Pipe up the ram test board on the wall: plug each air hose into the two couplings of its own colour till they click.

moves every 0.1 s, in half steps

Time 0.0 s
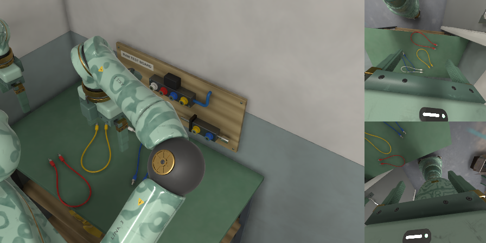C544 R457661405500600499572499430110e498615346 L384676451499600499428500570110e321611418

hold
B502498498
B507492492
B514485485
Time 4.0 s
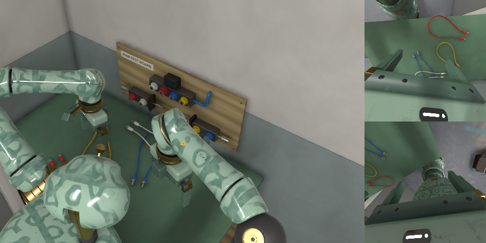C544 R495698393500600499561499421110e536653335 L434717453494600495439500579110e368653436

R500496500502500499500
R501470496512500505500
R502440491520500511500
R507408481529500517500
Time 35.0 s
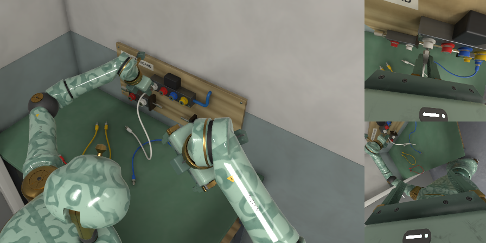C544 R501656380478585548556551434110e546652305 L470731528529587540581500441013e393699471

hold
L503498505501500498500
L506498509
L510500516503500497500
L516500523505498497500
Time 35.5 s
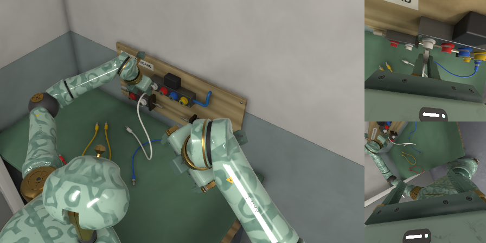C544 R500656379478585548556551435110e546652305 L470731529530587539581499441013e394699472

L517500526507498496500
L518500528
L515500525
L514500521504500499500
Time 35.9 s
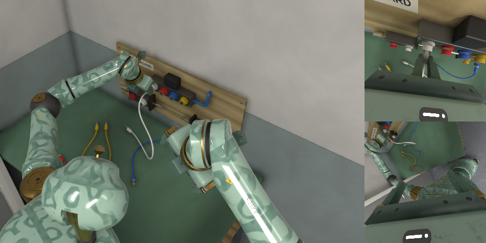C544 R500655379478585548556551435110e546652305 L471732530530587540581499442013e395699472

L508500514
L503500505
L500498500
L499498498502502499500
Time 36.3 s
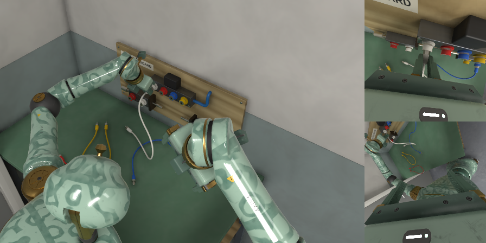C544 R501656380478585548556551434110e546652305 L471732530529587541581500442013e394699472

L499496498
hold
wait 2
L499496496
L497494495
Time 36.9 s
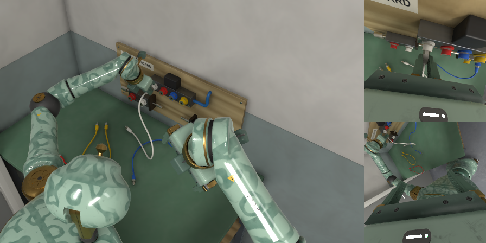C544 R501656380478585548556551434110e546652305 L471732530529587540581500441013e394699472

hold
hold
hold
L497494495500500500516
hold
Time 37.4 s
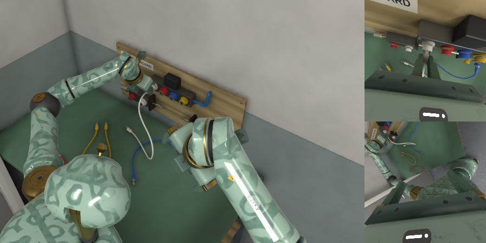C544 R501656380478585547556551434110e546652305 L471731529529587540581500441026e394699472

hold
hold
L495492497
L489472490
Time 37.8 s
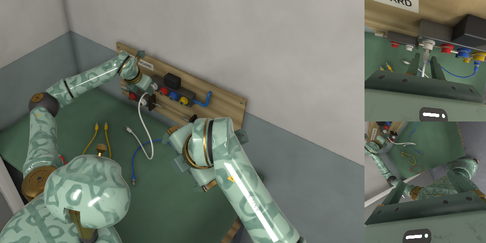C544 R501656380478585547556551434110e546652305 L470730529529587540581500441029e393698471

L471458483500492500500
L442460478500482500500
L423492483500470500500
L417546491498456501500
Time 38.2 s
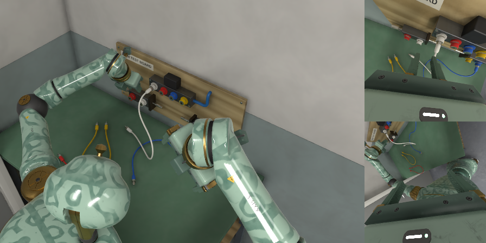C544 R501656379478585548556551434110e546652305 L459724525524586544588500452029e385698469

L423590498498450501500
L434608501500450500500
L446614500500450500500
L460616498500448500500
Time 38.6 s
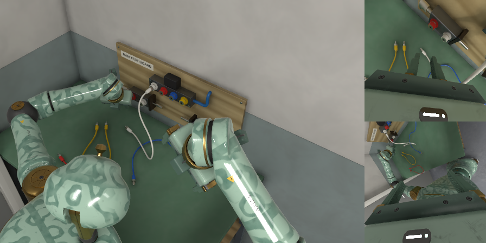C544 R501656379478585548556551434110e546652305 L444749525503587550600500494029e378703465

L477616500500450500500
L498612499502454499500
L518590497502464499500e558516524
L539562498502476499500
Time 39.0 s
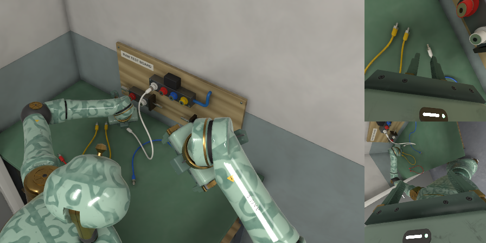C544 R501656380478585548556551434110e546652305 L445772525487586549597500525029e386707469

L542534503502486499500
L530522504
L518510506
L507504502
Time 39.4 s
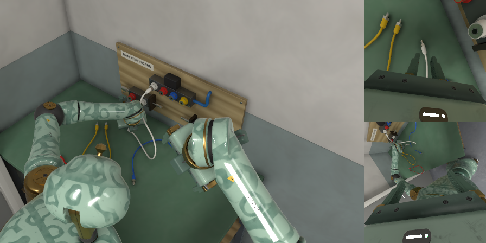C544 R501656380478585548556551434110e546652305 L451776526485586549596500529029e395709472

hold
hold
hold
hold
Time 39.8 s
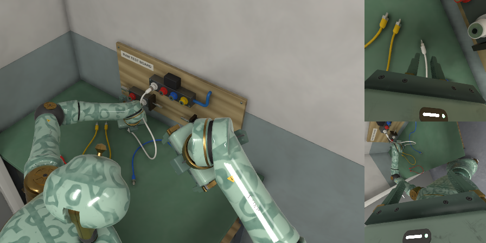C544 R501656380478585548556551434110e546652305 L451776526485586549596500529029e395709472

L500498500
L501500502
hold
hold
hold
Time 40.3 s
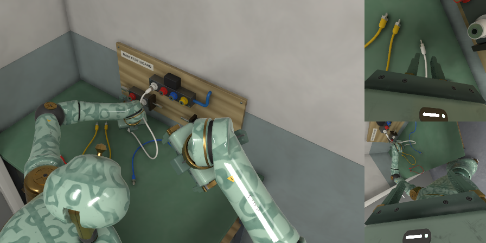C544 R501656380478585548556551434110e546652305 L451777527485586549596500528029e396709472

L495514505500504500510
L490530511500508500500
L488536516500512500500
L488536516500514500500
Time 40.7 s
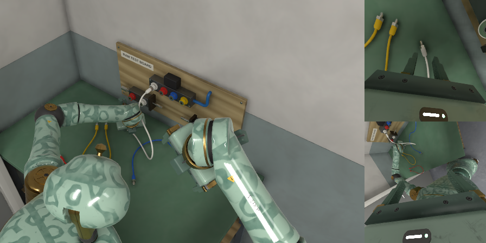C544 R501656380478585548556551434110e546652305 L450781528487586550597500525039e395711472

L492530515
L495524514
L496518509
L498512507
